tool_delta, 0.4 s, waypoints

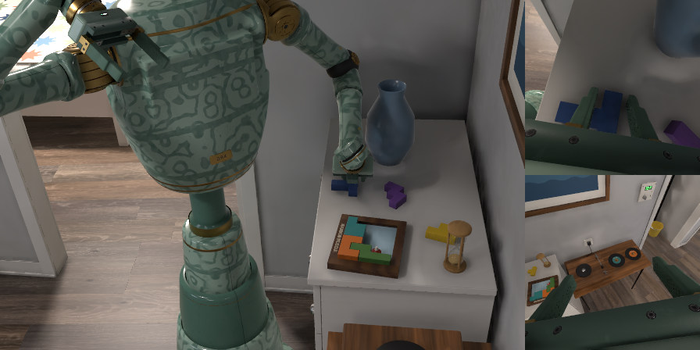R -242 453 1007, 67 54 -51, -46 -24 -85, 110. L 191 1093 1545, 10 80 59, 99 0 -17, 41. Base. Camera 1118, -4 57 82, 100 7 0

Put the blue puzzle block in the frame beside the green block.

R500500500 L500500500500500500460 B500500500
